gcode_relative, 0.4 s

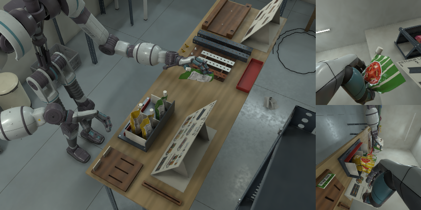R 578 -265 196, 84 -14 -52, 17 99 1, 34, tips 21 31 153, 30 85 154, 5 85 154. L 820 360 142, 89 -33 -30, -37 -15 -92, 50, tips 21 -24 154, 30 -96 154, 6 -93 155. Base. Camera 1216 -812 1499, -30 51 -81, 87 50 -1

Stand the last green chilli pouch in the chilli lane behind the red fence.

T2 G91 G1 X-18.1 Y4.3 Z-2.1 A-13.3 B4.5 C7.4 S37.7
T2 M100 (thumb) 0.0 2.0 0.1
T2 M100 (index) 0.0 -1.7 0.0
T2 M100 (middle) -0.1 -1.4 -0.1
